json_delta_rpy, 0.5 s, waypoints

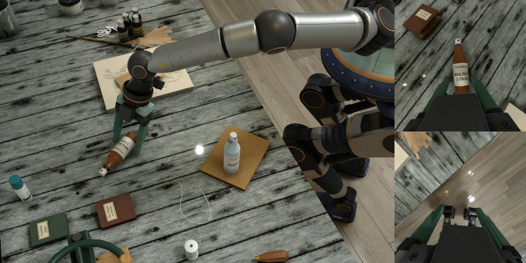R 446 29 924, 0 0 -100, 0 -100 0, 80. L 508 641 784, 14 34 -93, 99 -9 12, 53. Camera 59 1125 1633, 28 -55 -79, -90 -43 -2

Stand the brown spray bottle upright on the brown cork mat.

{"right": {"position": {"x": 0.0, "y": -0.5, "z": 0.2}}, "left": {"position": {"x": 1.1, "y": -0.1, "z": -1.6}, "rotation": {"roll": 0.4, "pitch": -0.3, "yaw": 0.0}, "grip": 0.39}}
